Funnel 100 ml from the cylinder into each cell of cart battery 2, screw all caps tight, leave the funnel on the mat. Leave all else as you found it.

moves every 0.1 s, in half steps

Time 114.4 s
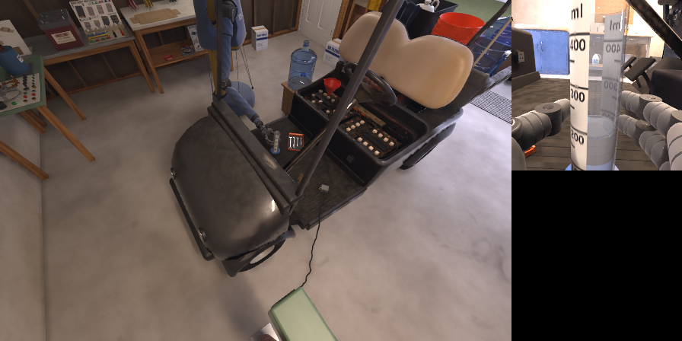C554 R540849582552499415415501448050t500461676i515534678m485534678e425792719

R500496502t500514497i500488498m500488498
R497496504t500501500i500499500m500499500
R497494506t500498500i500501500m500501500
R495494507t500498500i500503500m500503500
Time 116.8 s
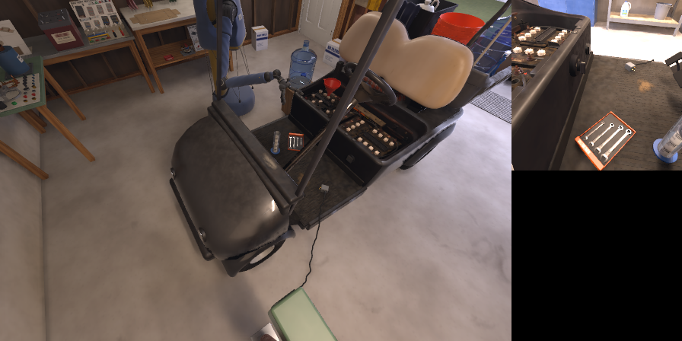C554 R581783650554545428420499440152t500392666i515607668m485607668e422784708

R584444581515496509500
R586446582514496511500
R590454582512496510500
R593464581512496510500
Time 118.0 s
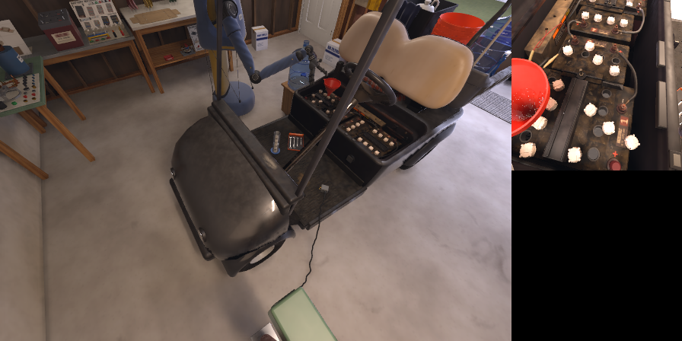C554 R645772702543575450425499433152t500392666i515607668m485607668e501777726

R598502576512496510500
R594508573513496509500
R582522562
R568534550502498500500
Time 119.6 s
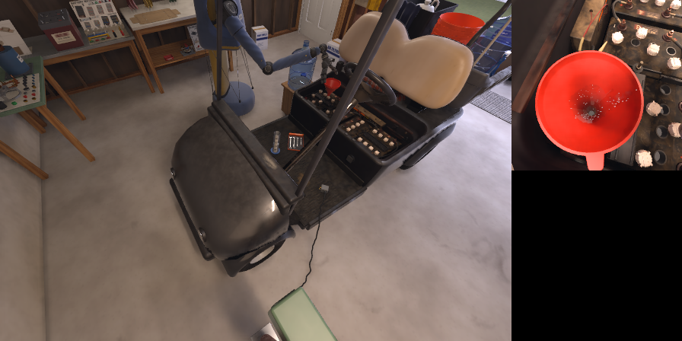C554 R674782722539582458427500431152t500392666i515607668m485607668e526769747

hold
R505508497t500508506i500491507m500490507e501502504
R512522490t500512508i500487509m500486509e505500507
R519532483t500512508i500486509m500486509e510498514
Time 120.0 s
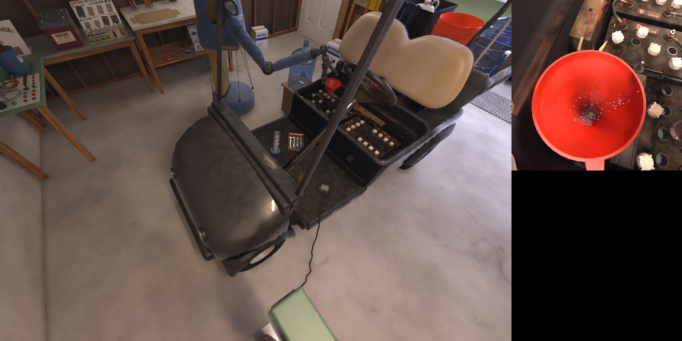C554 R676784721539582458427499431152t500398670i515601673m485600673e527769747

R523534484t500512506i500484505m500486505e513496519
R519532487t500510504i500485503m500486503e511498516
R514522492500500498500t500508502i500489501m500489501e508498512
R507510495t500493497i500488500m500488500
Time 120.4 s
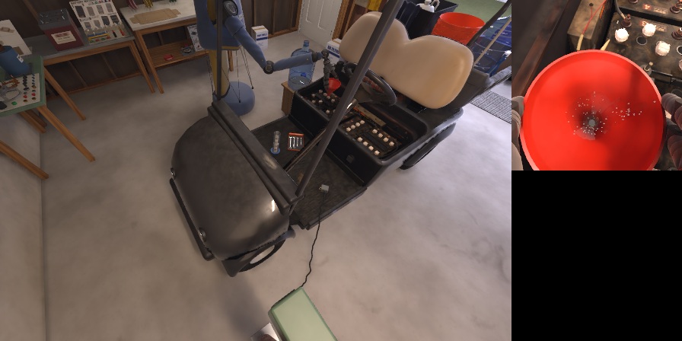C554 R680792718539582458427500431151t500410676i515584678m485582679e528769750

Rt500494498i500499501m500497500
Rt500500501i500498502m500500501
Rt500511505i500499502m500500502
Ri500492502m500495502
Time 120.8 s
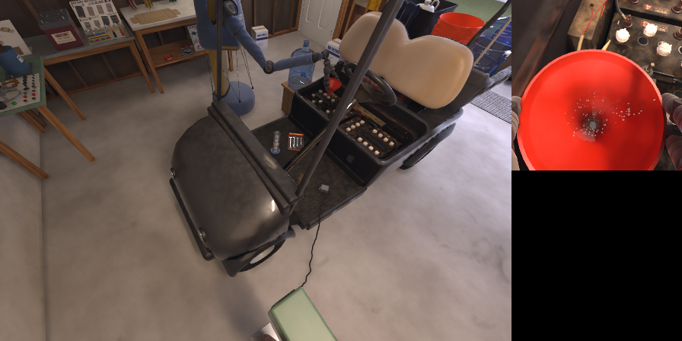C554 R681792717540582458427500431152t500406675i515582679m485580679e528769750

Ri500491502
Rt500510504i500487502m500491501
Rt500511504
Ri500488501
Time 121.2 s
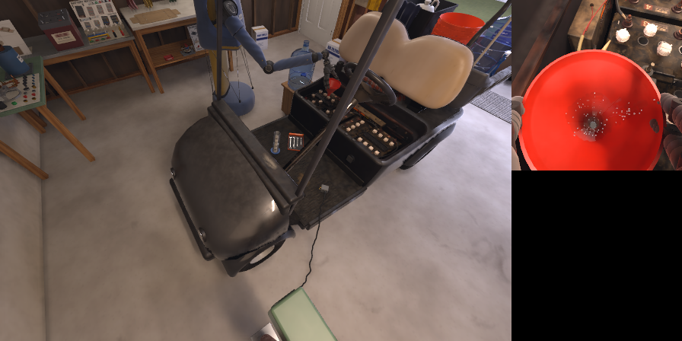C554 R681792717540582458427500431147t500408676i515580679m485576680e528769750

Rm500495500
R498494502
R498492502
R500490500
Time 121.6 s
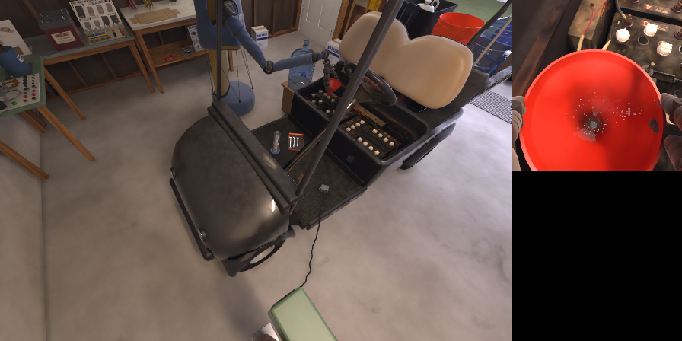C554 R681792718540582459427501431146t500409676i515579678m485575679e528769750

R500486500
R498484502
R498478502
R500462502
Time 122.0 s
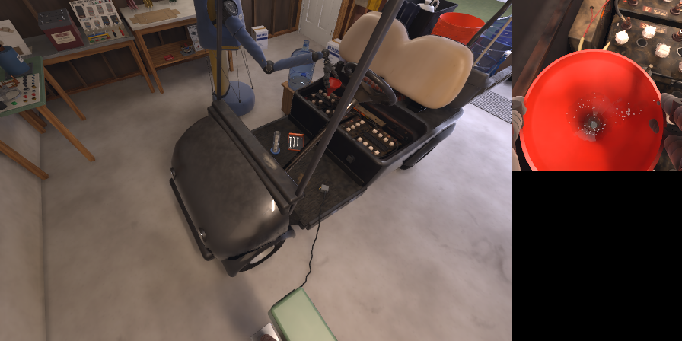C554 R681790717540582459427501431146t500409676i515579678m485575679e529768750

R500446502
R497432504
R494430509
R482448529
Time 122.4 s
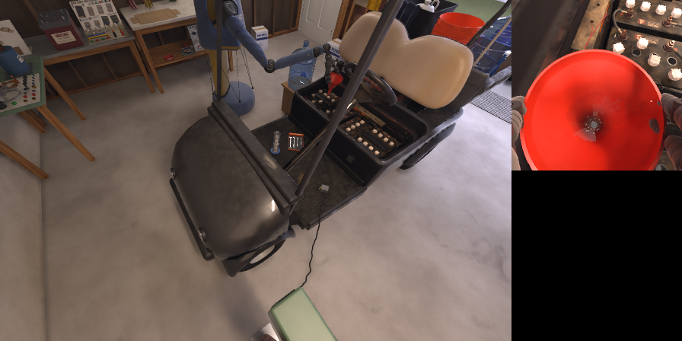C554 R680777718540582458427500431146t500409677i515580678m485575679e531764748

R471472545t500508504i500488503m500495502
R468496553
R468514549
R480532531
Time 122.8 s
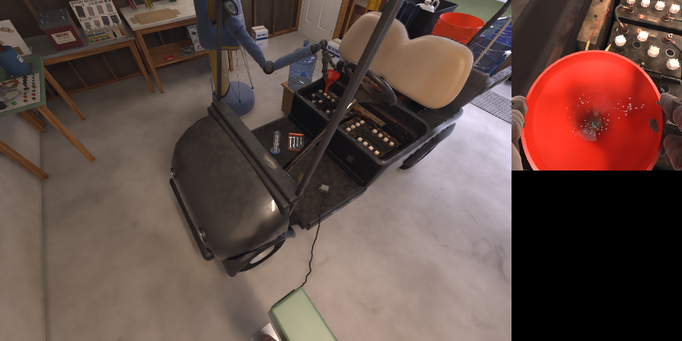C554 R674775729540582458427500431146t500408677i515579678m485575680e527768746

R494536511
R497524504
R498506502
hold
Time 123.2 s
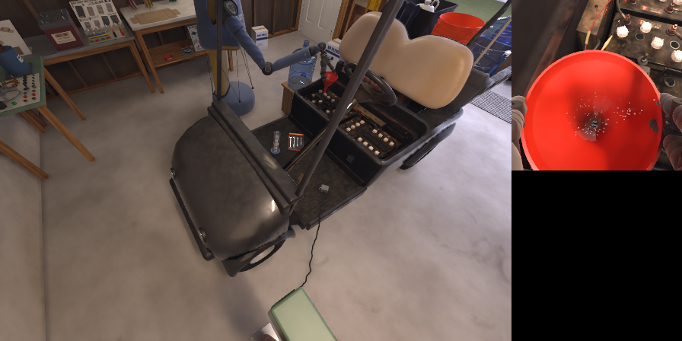C554 R673781730540582458427500431146t500408677i515579679m485575680e525770747

hold
hold
Rt500509503i500488502m500494501
R501496504
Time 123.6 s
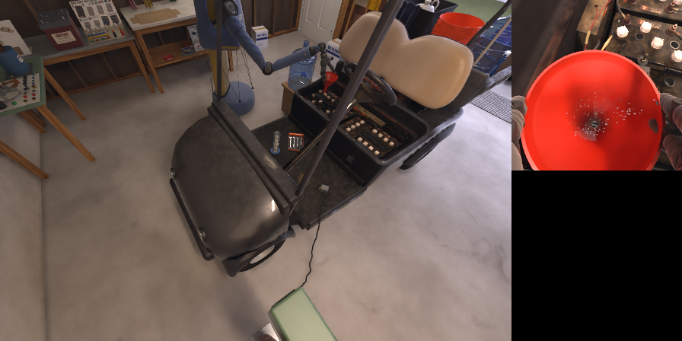C554 R673781730540582458427500431146t500408677i515579679m485575680e526770747

R504496509
R504498511
R501504506
R498508502
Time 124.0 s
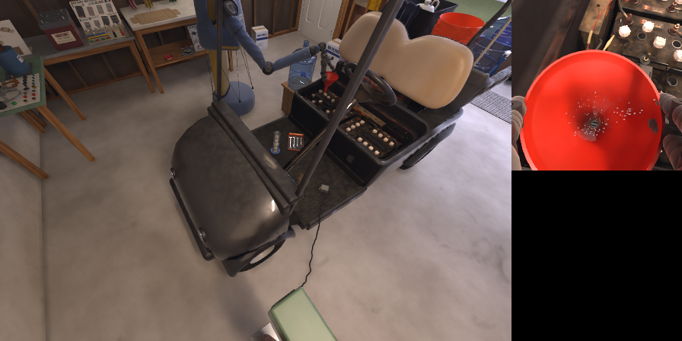C554 R674782731539582458427500431146t500408676i515578679m485574680e526770748

R498510502
R500508502
R500502502
hold
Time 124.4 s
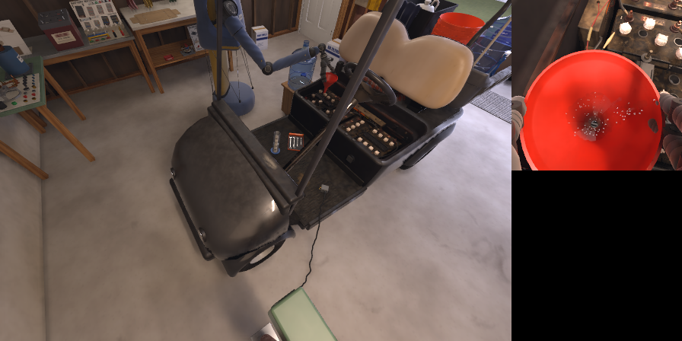C554 R674784731539582458427500431146t500408676i515578679m485574680e526771749

hold
hold
hold
hold
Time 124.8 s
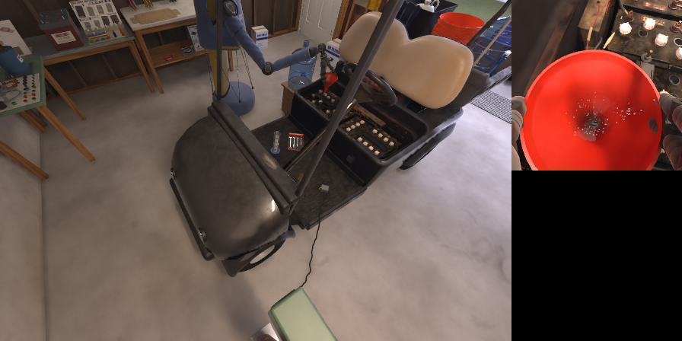C554 R674784731540582458427500431146t500408676i515578679m485574680e526771749

hold
R498508502500500498500
R496520501
R492526500501500496500i500487502
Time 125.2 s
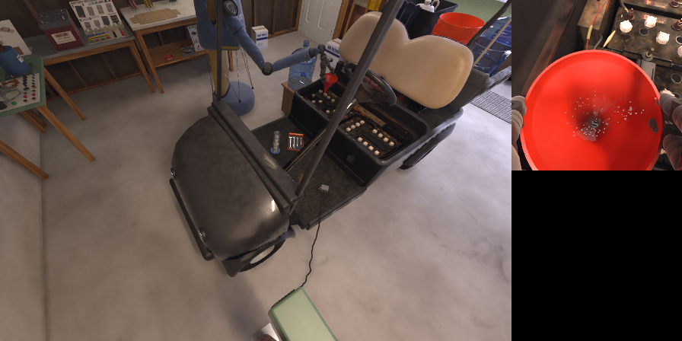C554 R674787731540582458427501431146t500408676i515578679m485574680e524772749

R492522500
R493516503
R498508502500500498500
R500504502
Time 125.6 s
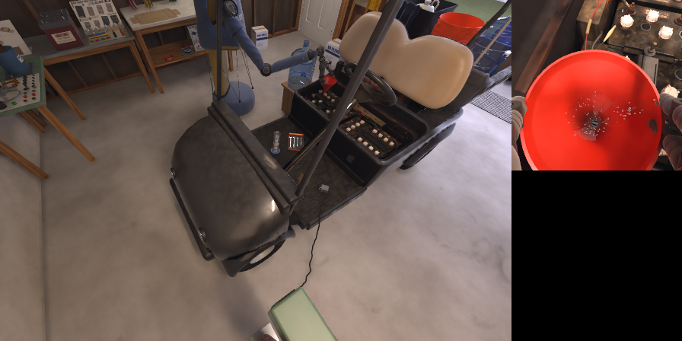C554 R673791731541581459427502431145t500408676i515578678m485574680e522775750

hold
hold
hold
Rt500504502i500494502m500498501
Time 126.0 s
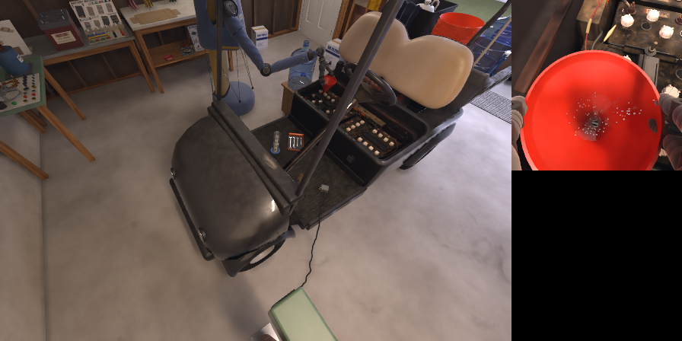C554 R673792731541581459427502431145t500408676i515578678m485574680e522775750

Rt500501500i500500501m500500501
Rt500499499i500501500m500501500
Rt500497499i500502500m500502500
Rt500496498i500503500m500503500
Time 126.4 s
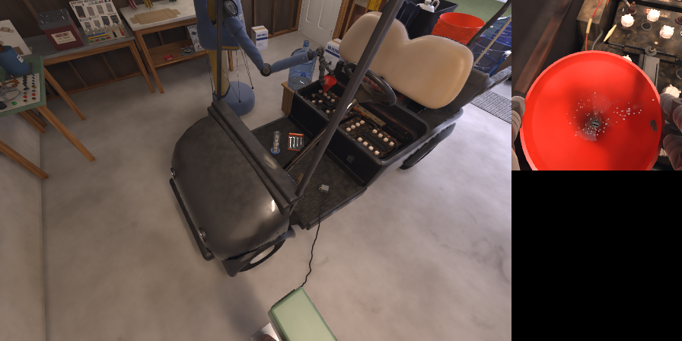C554 R673792731542581459427502431149t500406675i515580679m485576680e522775750

Rt500492496i500509500m500513499
Rt500485490i500521493m500523492
Rt500483488i500523489m500525488
Rt500490492
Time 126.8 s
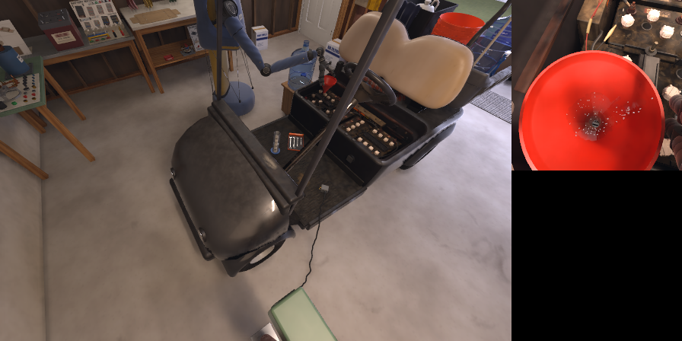C554 R673792731542581459427503431152t500392667i515598674m485596674e522775750

Rt500498499m500510494
Rt500503502
Rm500502499
hold
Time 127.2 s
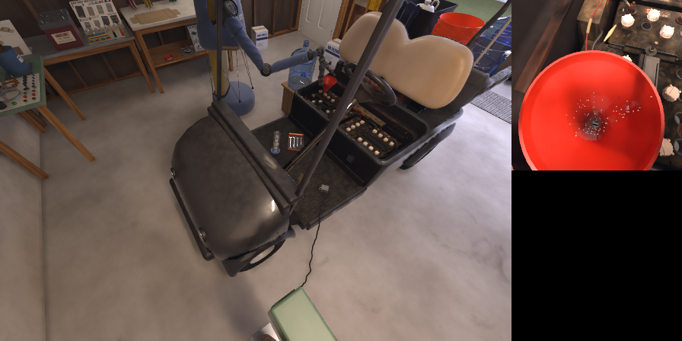C554 R673792731542581459427503431152t500391666i515606668m485606668e522775750

hold
R495488505
R490478510
R485468515
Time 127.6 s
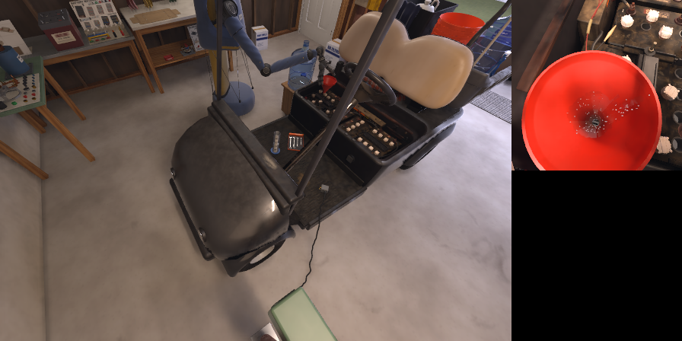C554 R672790732542581459427503431152t500391666i515606668m485606668e521775749

R480458519
R480458519
R485466515
R490476510
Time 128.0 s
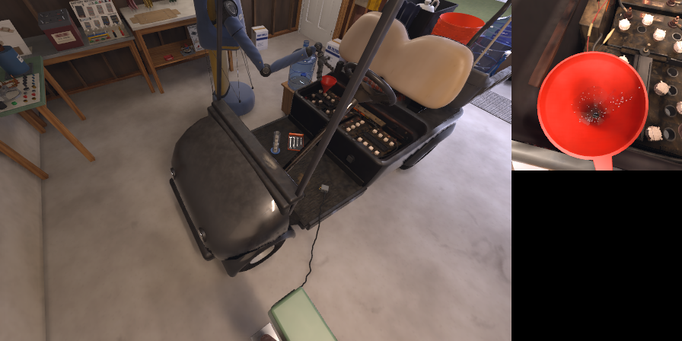C554 R668782736542581459427503431152t500391666i515606668m485606668e521774746

R495488505
hold
hold
hold
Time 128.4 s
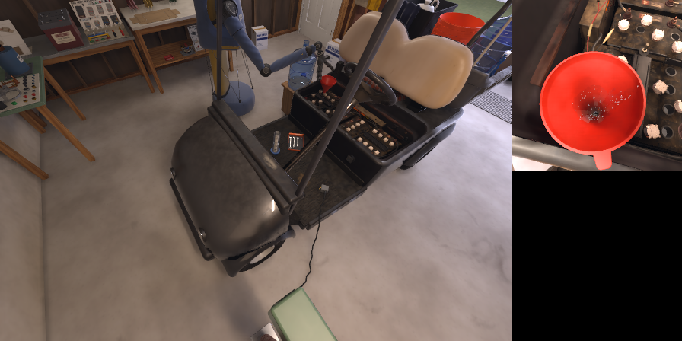C554 R667781736542581459427503431152t500391666i515606668m485606668e521774746

R484492489498500500500t500510507i500492506m500492506
R464490475494502497500t500513509i500488508m500488508
R445488457493502495500t500513508i500488508m500488508
R431486446493502495500t500513505i500488506m500487506
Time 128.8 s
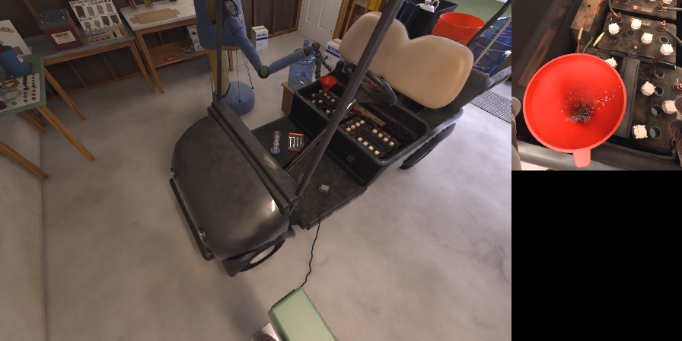C554 R660780730543579456427502432152t500403674i515597674m485597675e514775739

R419484436493502495500t500511503i500488504m500488504
R409484430491504494500t500507501i500489502m500489502
R408482428489504492500t500501501i500488501m500487501
R408482426489504492500t500499500i500488500m500488500
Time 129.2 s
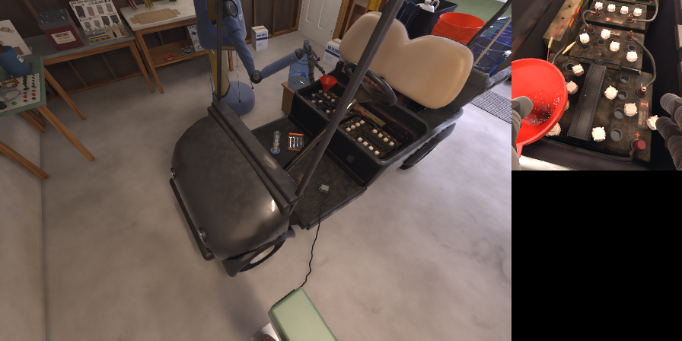C554 R641776715547573450426502433147t500413677i515583678m485582678e495778723

R406484425489504494500t500506500i500488500m500489500e401508441
R406482425489504494500t500511500i500489500m500489500
R408482426489504494500t500511500i500490500m500490500
R408484426489504494500t500510500i500495500m500496500
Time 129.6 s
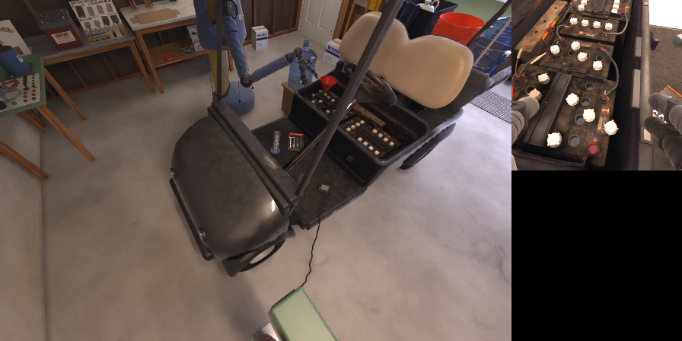C554 R620773698549566443424501435124t500422677i515568678m485568678e473778709

R410490426489504494500t500509500i500496500m500496500
R410496426489504492500t500509500
R413504424489504492500t500501500m500498500
R416514425489506492500t500508501i500490500m500490500
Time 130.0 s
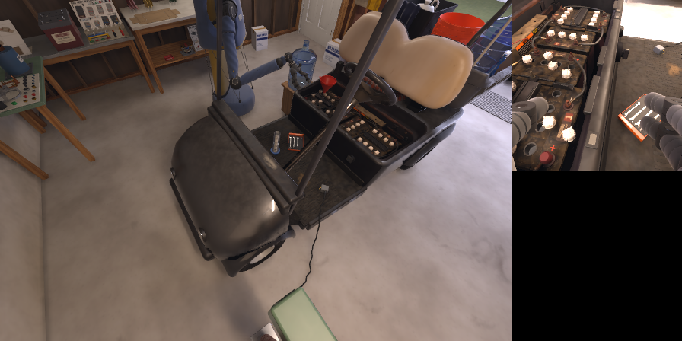C554 R600772681552559438423500436111t500431677i515565678m485565678e449779703

R419522424487506491500t500503500i500499500m500499500e390488477
R422530420485504491500t500507500i500495500m500496500e388484481
R424536420485504491500t500500499i500504500m500504500
R424542420487504491500
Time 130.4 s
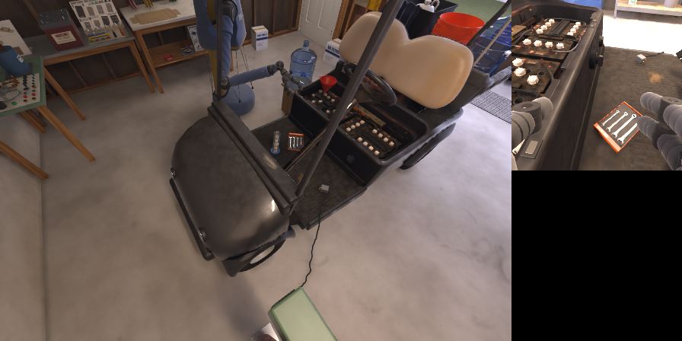C554 R583779663554549431421500438102t500436677i515560678m485561678e424778700

R424544420486506489500e402484500
R424546420486506489500e406472490
R424544418485504491500e415476498
R425546423487504491500e424482506
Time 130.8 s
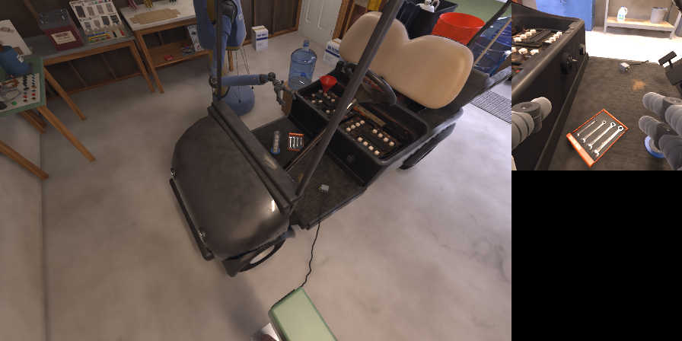C554 R566789644555538426419500441106t500435677i515563678m485563678e403774701

R427552425487504491500e435486508
R430558428485504491500e446492514
R434564430486506489500e462502519
R439572435484506489500e475512524
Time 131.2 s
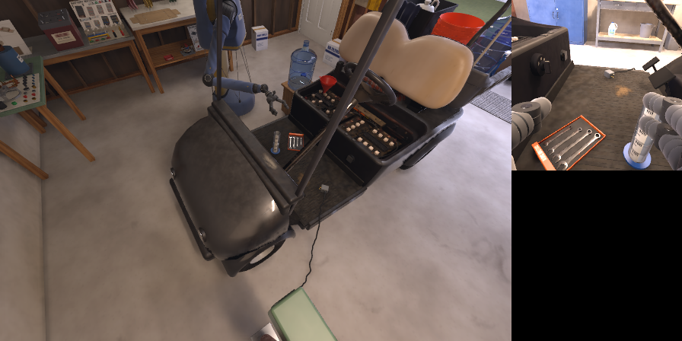C554 R551802627555527421418500443106t500435677i515563678m485563678e390771703

R442582440484504489500e489522528
R443588444484504489500e500530533
R447590447483506491500e514536533
R449590450483506491500e526542533
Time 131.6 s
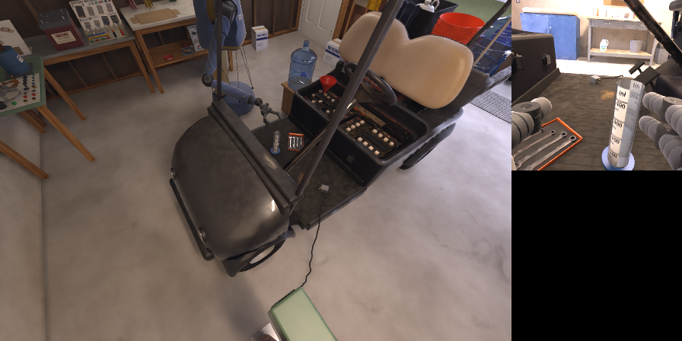C554 R538821614554513417416500445106t500435677i515564678m485563678e389776709

R454582453485504491500e532542533
R463572460487504491500e537538529
R471552470491504494500
R481534480494504497500
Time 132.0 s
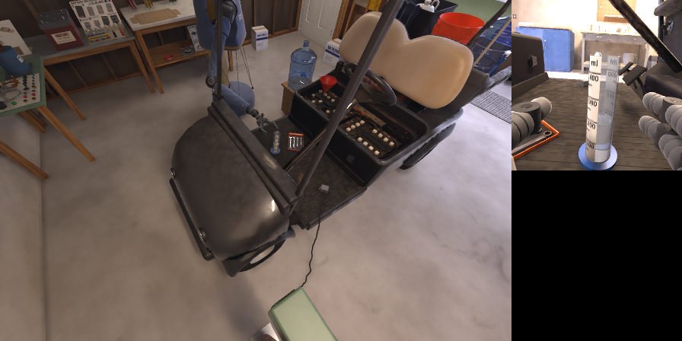C554 R529837604553501415415500447106t500435677i515564678m485563678e395783715

R489516492496502497500
hold
hold
hold
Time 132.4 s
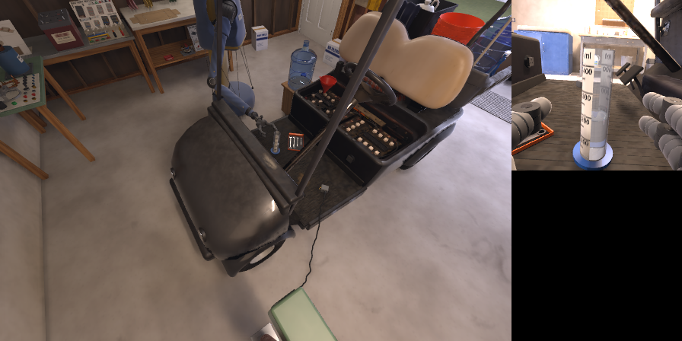C554 R528840603552499415415500448106t500435677i515564678m485563678e397785716

R509506487t500506500i500496500m500497500
R518518471t500514500i500489500m500489500
R528526459502500500500i500488500
R534530447t500508500i500488500m500489500
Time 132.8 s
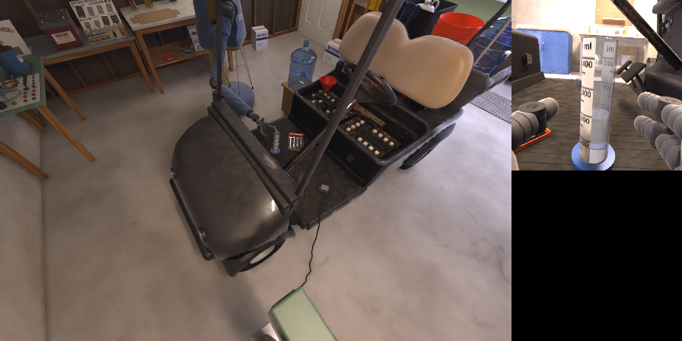C554 R532844597552500415415500448087t500446677i515555678m485555678e405787716

R537522442t500503500i500488500m500489500e584506485
R537512442t500502500i500488500m500488500e583500483
R530504449t500506500i500488500m500488500e568498484
R521500465t500511500i500488500m500488500
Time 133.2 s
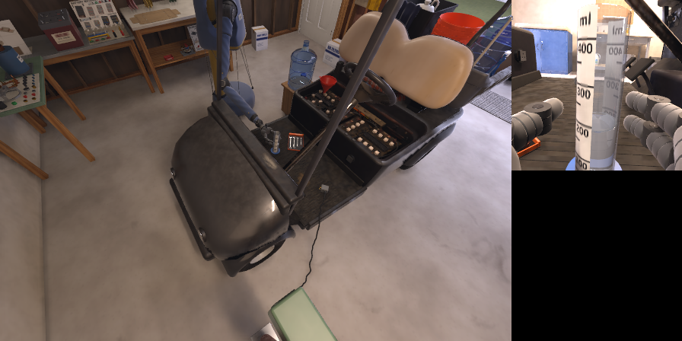C554 R540849584552499415415500448070t500450677i515542678m485543678e422788713

R509496483t500512500i500488500m500487500
Rt500512500i500500499m500494500
R500496502t500512500i500503500m500501500
Rt500509498i500491498m500491498
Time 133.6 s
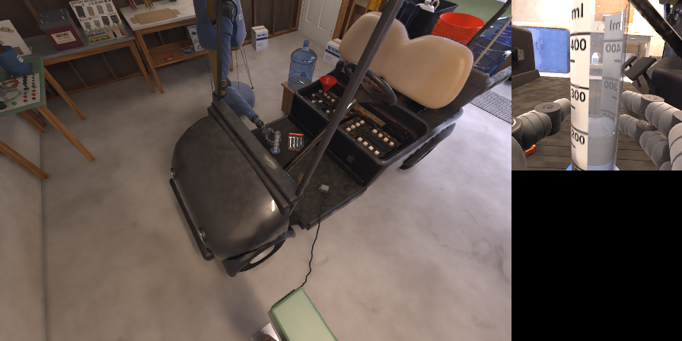C554 R541849582552500415415500448053t500461677i515538678m485537679e424787712

Rt500516495i500479496m500480495
R500494500t500523491i500471492m500472491
Ri500475493m500475493
R500492502t500527491i500476493m500475493
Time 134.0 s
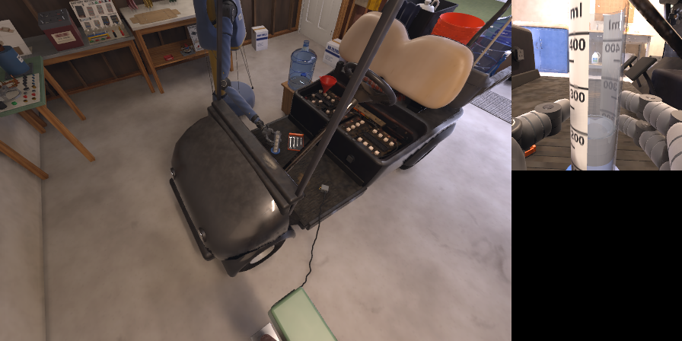C554 R541849582552500415415500448050t500461676i515533678m485534678e424787712

R500474502
R500452502
R504428509e463478479
R513412519500496500500
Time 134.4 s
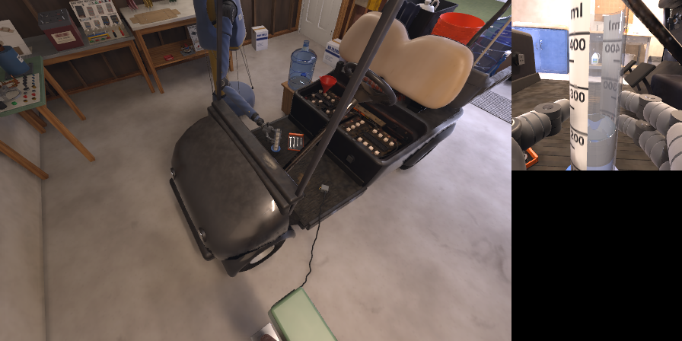C554 R542840583552501414414500448050t500461676i515533678m485534678e418785709

R528406534498492500500
R540412548498490500500e465476479
R546416556500488498500e472474478
R546414556498488498500e475474479
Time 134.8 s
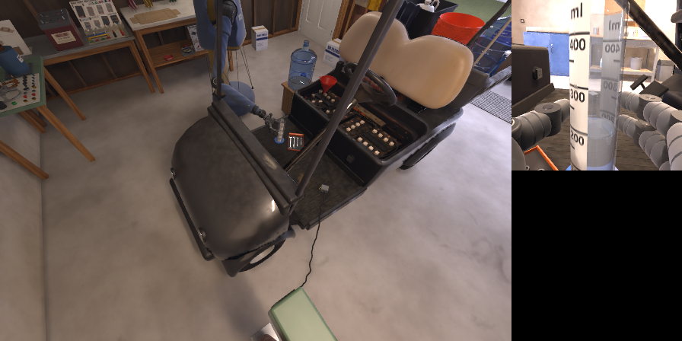C554 R550821592557501418418500443050t500461676i515533678m485534678e408778704

R546414558498488500500e480476478
R548416558498486500500e484474479
R548414558498486498500e490474478
R548418558500486500500e494476478
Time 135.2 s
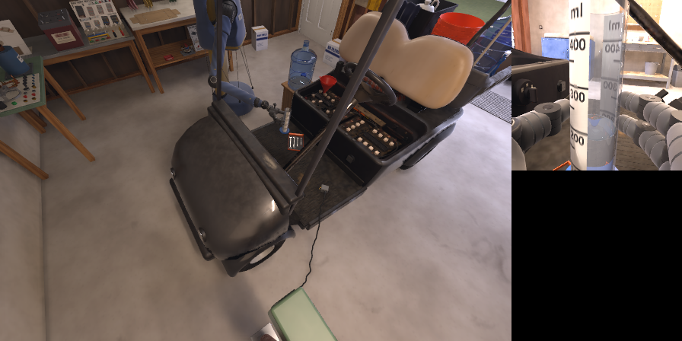C554 R561804605565500424424500435050t500461676i515533678m485534678e403772699

R550422560500486500500e498480479
R551424565498486498500e504480480
R550428567498484498500e506480481
R552430569500484500500e506480481
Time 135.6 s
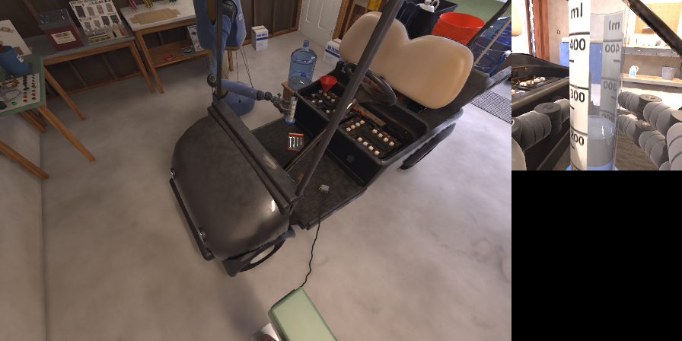C554 R573788620572500431431500428050t500461676i515533678m485534678e403767695

R554436571500482500500e510482481
R555438574498482498500e516484481
R555440574498482500500e520484481
R555442574500482500500e521486484
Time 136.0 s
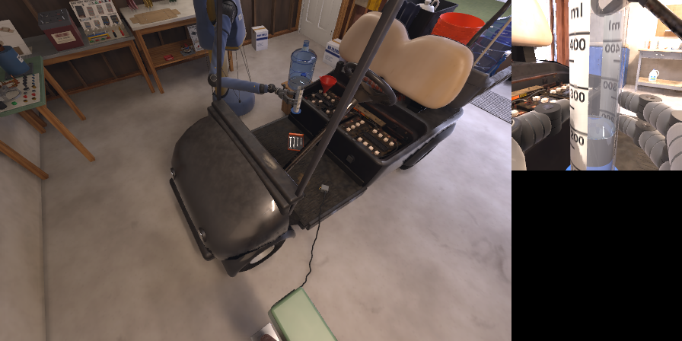C554 R585775636580500440440500420050t500461676i515533678m485534678e406764691

R557444576500482500500e527490485
R559450576500482500500e533494488
R563458575500482498500e540500493
R565464575498484498500e547508499
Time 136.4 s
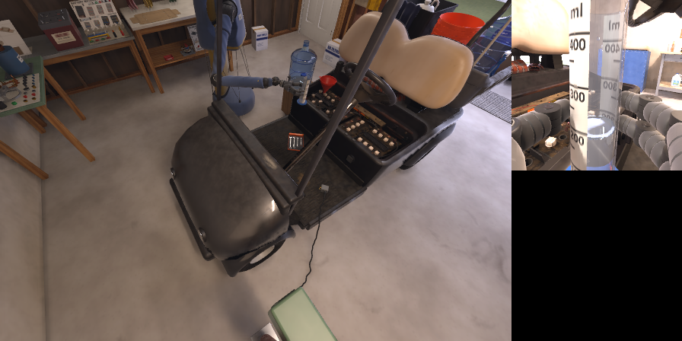C554 R599765653587500451451500413050t500461676i515533678m485534678e414763689

R569474576498486500500e554518506
R571480575500486500500e559522511
R573488575500488500500e562524516
R575492575500488500500e568526519
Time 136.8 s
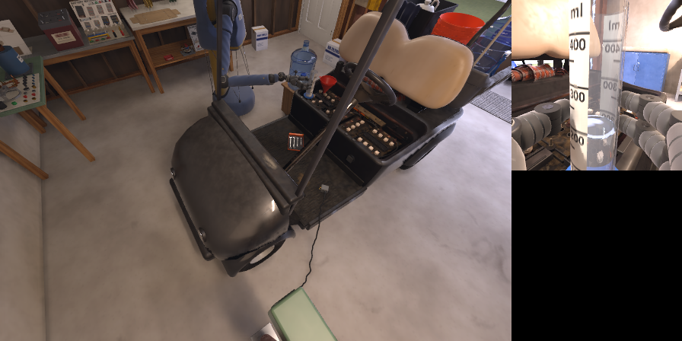C554 R616762669591500459459500409050t500461676i515533678m485534678e427769692

R577494578500488500500e569526523
R577496578500488500500e569526525
R574496573500486500500e569522525
R570498570500486500500e565518524
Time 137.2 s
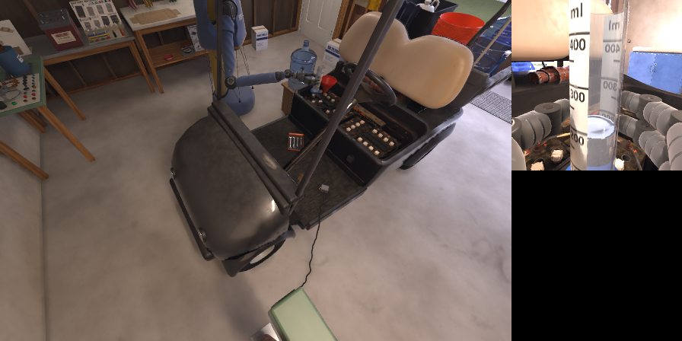C554 R634762686595500467467500405050t500461676i515533678m485534678e443775698

R565502565500488500500e559514521
R557508556497490504500e554510518
R548512548486494510500e547500511
R540514538477498516500e544492502
